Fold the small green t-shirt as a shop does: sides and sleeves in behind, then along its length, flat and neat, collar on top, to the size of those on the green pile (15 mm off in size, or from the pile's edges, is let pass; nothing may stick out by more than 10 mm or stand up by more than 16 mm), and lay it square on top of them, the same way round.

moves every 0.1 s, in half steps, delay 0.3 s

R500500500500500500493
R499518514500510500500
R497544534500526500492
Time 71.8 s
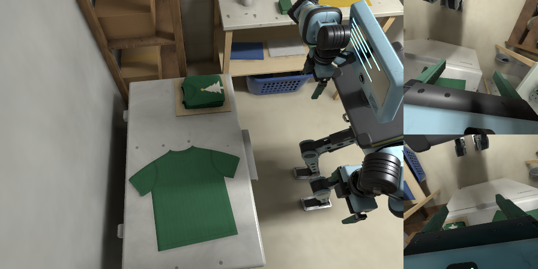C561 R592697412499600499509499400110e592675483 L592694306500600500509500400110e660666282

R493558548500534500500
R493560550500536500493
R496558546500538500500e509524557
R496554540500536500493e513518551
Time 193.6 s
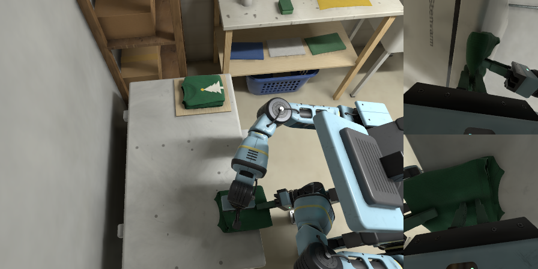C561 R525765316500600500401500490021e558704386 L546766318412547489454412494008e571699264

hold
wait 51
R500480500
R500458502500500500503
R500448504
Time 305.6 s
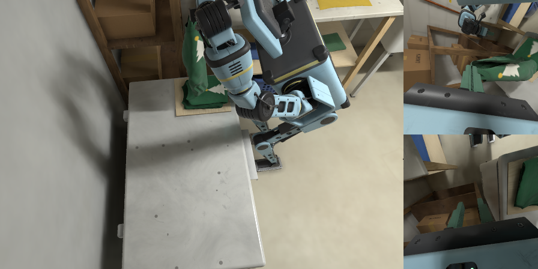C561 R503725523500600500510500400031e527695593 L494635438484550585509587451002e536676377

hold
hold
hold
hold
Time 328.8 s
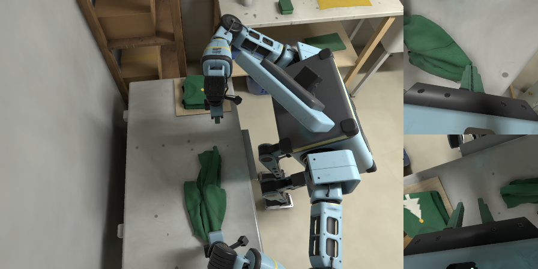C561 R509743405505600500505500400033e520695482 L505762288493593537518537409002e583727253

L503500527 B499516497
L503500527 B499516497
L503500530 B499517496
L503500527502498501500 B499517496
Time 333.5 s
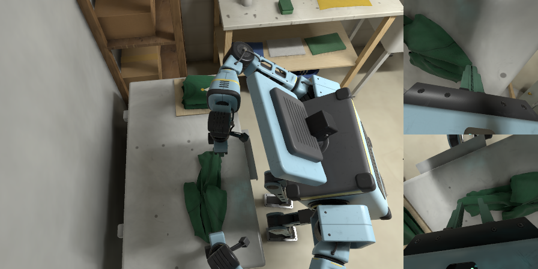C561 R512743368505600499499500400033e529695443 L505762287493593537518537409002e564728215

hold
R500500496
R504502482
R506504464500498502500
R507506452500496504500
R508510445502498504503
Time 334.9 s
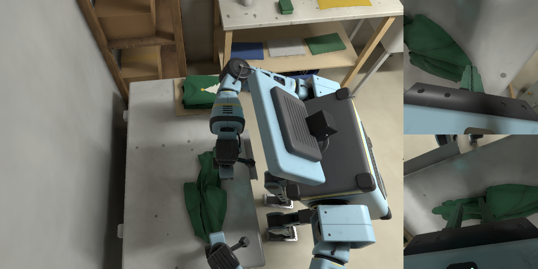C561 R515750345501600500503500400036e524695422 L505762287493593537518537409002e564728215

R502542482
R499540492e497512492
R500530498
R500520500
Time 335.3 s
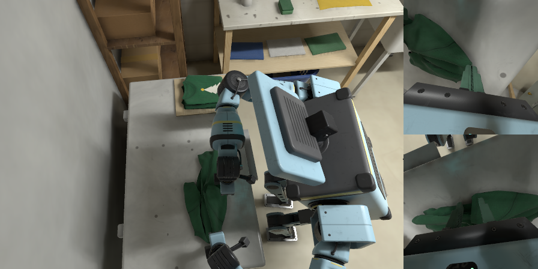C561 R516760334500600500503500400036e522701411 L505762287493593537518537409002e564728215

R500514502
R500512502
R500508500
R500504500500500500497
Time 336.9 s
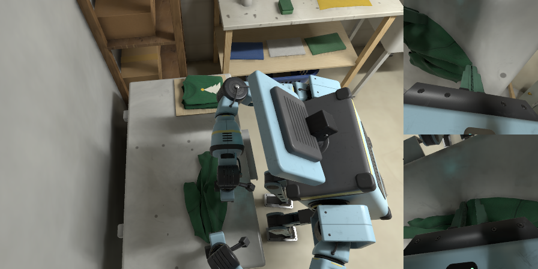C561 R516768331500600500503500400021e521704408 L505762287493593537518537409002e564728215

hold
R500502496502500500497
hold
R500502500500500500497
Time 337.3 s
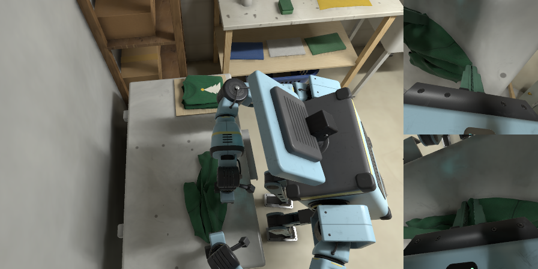C561 R516768330500600500503500400015e522704407 L505762287493593537518537409002e564728215

hold
R500502500500500500497
hold
hold
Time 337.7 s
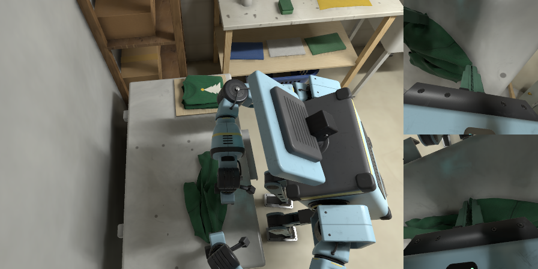C561 R516768329500600500503500400008e522704406 L505762287493593537518537409002e564728215

R504486504496504498500
R507470507492508497500
R512466505490512499508
R514468503490514497500
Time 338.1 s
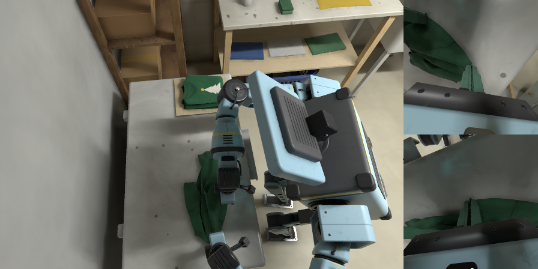C561 R516768329500600500503500400004e522704406 L505762287493593537518537409002e564728215

R518476502490516495500
R520484500490518495500
R523490496488518495500
R525492493488518495500
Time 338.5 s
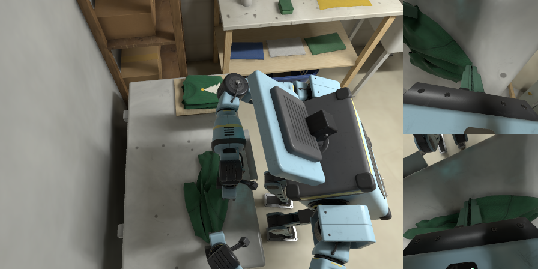C561 R519761330501600493495493400004e522701412 L505762287493593537518537409002e564728215

R527494489489520493500
R527494489489522493500
R530494487487522493500
R530496485487522493500e503492510
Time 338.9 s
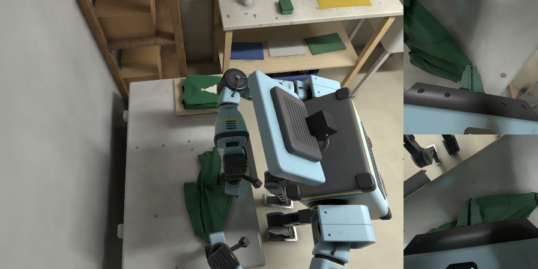C561 R524758330504599484481485403004e522700416 L505762287493593537518537409002e564728215

R530498483489522493500e503490506
R528500483491520493500
R528502481491520491500
R528506479491520491500
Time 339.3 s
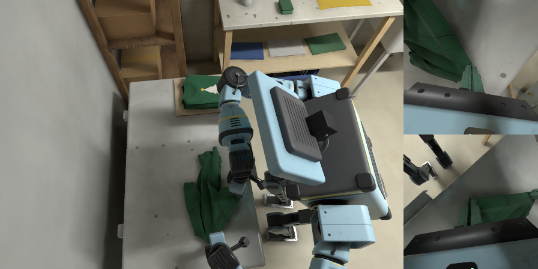C561 R531757326506596473461477411004e522699419 L505762287493593537518537409002e564729215

R527510477493520491500
R525512474495518491500
R523514474495516493500
R521514476493516493500
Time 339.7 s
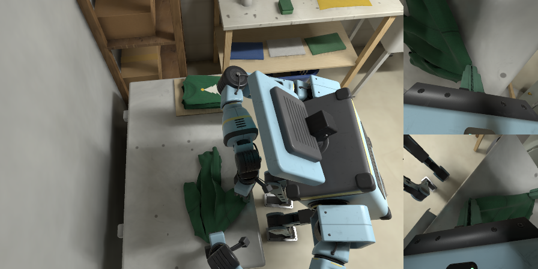C561 R536757323507594466448474418004e522699418 L505762287493593537518537409002e564728215

R520512478495514493500
R518512480497512494500
R509508487
R502502496498502500500
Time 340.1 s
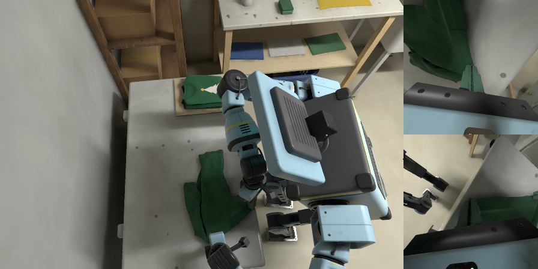C561 R542760317508592461437474427004e522700414 L505762287493593537518537409002e564728215

hold
R500500502
hold
hold
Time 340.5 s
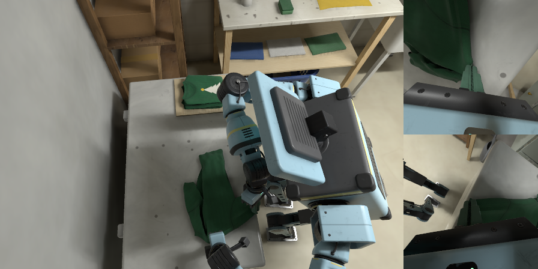C561 R544762314508591459432475431004e522701412 L505762287493593537518537409002e564728215

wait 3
L500506500500500500510
L500512500500500500520
L500510498
L500502496500500500506
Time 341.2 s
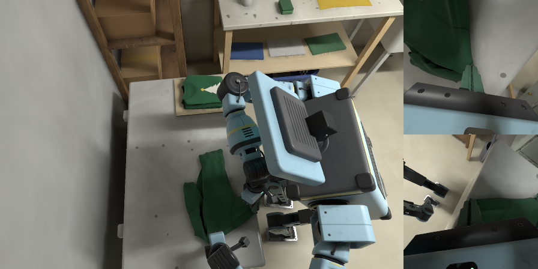C561 R544762314508591459432474431004e522701412 L505762287493593537518537409002e564728215

L501490492
L499476490
L494466497496502500500
L489464509492504499500
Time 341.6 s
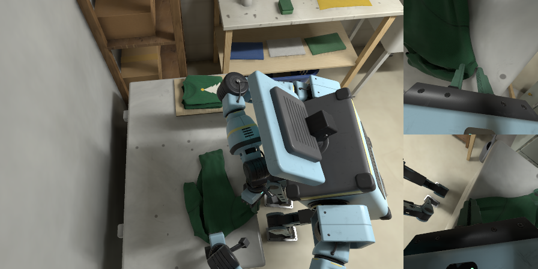C561 R544762314508591459432475431004e522701412 L505764286493593537518538409028e564729214

L484462516490504501500
L482460520488504501503
L480466522488506499500
L479474528488506499500
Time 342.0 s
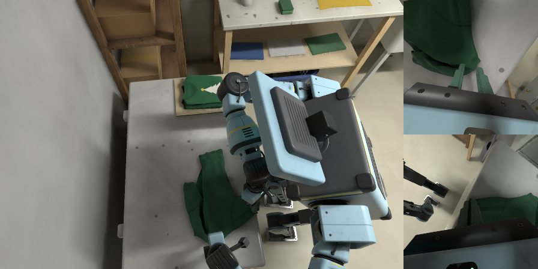C561 R544762314508591459432475431004e522701412 L504756286494594533516534407028e559727217

L476484534488504499500
L473492541490502499500
L471494549492502499500e449484543
L470494553492502499503e449482549
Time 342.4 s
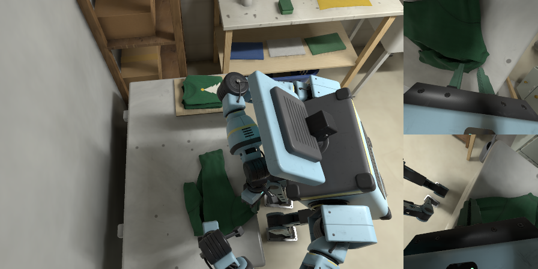C561 R544762314508591459432475431004e522701412 L500750291495596526513526404031e550725223

L470494559490500499500
L469496563490500499500
L467496565490502499500
L469498565490502499500
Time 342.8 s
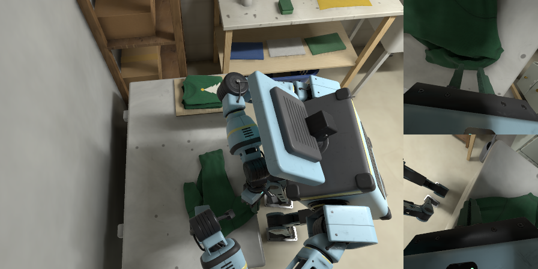C561 R544762314508591459432475431004e522701412 L494748301497598519512519403034e538722233

L471498563492502499500
L473500562492502499500e469476563
L476504556492502499500e473478562
L478506552494500499503e478490556
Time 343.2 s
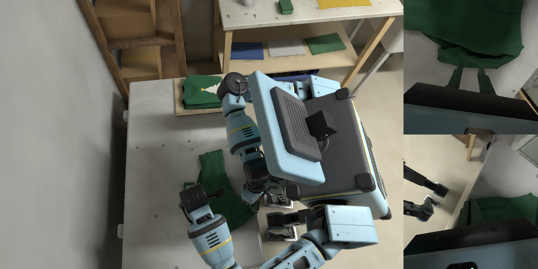C561 R544762314508591459432475431004e522701412 L487747316498599511511511401034e526719248

L483516550494500499500e480498554
L483520546e483502550
L485522545496500502500e487502545
L488524541496500500500
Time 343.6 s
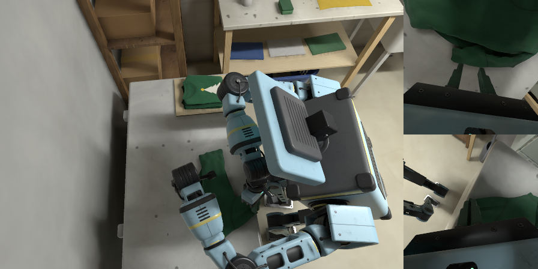C561 R544762314508591459432475431004e522701412 L481749330500600505510505401037e518716265

L488526535496500500500
L489524529
L494512517498500500500
L499502506
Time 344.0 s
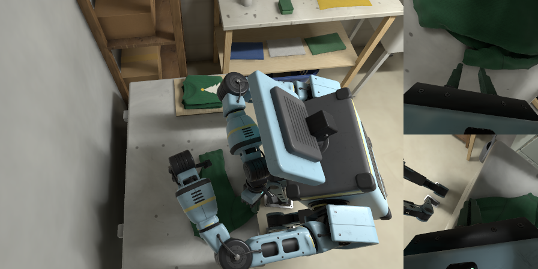C561 R544762314508591459432475431004e522701412 L478753338500600501510501401037e516716273

hold
hold
L498514496
L497530494
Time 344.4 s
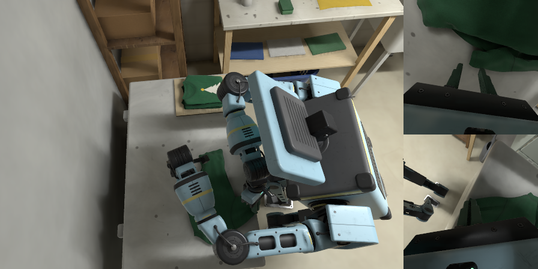C561 R544762314508591459432474431004e522701412 L476756342500600500510500401037e515717278

L496536496
L500532500
L500528500
L500524500
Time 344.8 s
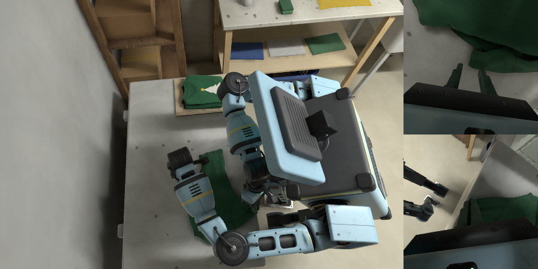C561 R544762314508591459432474431004e522701412 L476759342500600500510500401037e515719277

L500518500
L500512500
L500508500
L500506498500500500496
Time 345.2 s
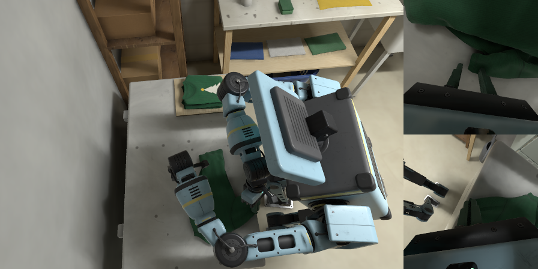C561 R544762314508591459432474431004e522701412 L476766342500600500510500401037e515723277

hold
L500502496500500500494
L501502494
L501502494500500500495
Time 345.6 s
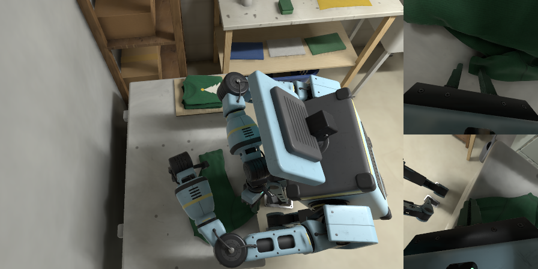C561 R544762314508591459432474431004e522701412 L476767342500600500510500401034e515724276

L501502494
L501502494502500500495
L501502494
L501504494500500500495
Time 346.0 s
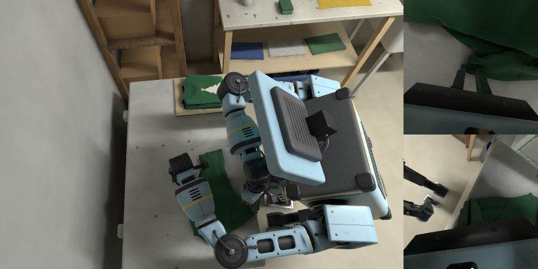C561 R544762314508591459432474431004e522701412 L476767340500600499510499401022e515724275

L501504494
L501502494500500500496
L501502494
L501504494500500500495
